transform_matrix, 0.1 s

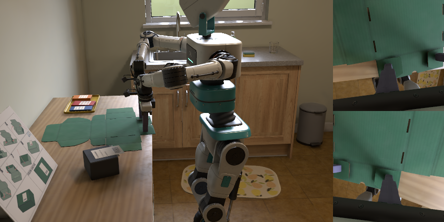R 387 -98 19, 2 20 -98, -1 -98 -20, 0. L 389 82 19, 1 -21 -98, -1 -98 21, 0. Base. Camera 562 1749 727, -15 -93 -35, -98 17 -2
right matrix: 1.000 -0.013 0.016 0.387 -0.016 -0.979 0.202 -0.098 0.013 -0.202 -0.979 0.019; gripper: 0.000
left matrix: 1.000 -0.012 0.011 0.389 -0.009 -0.977 -0.211 0.082 0.013 0.211 -0.977 0.019; gripper: 0.000
base: 0.000 0.000 0.000

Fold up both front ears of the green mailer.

right matrix: 1.000 -0.002 0.000 0.372 -0.002 -0.979 0.205 -0.091 0.000 -0.205 -0.979 0.015
left matrix: 1.000 -0.004 -0.002 0.372 -0.004 -0.978 -0.209 0.087 -0.001 0.209 -0.978 0.015
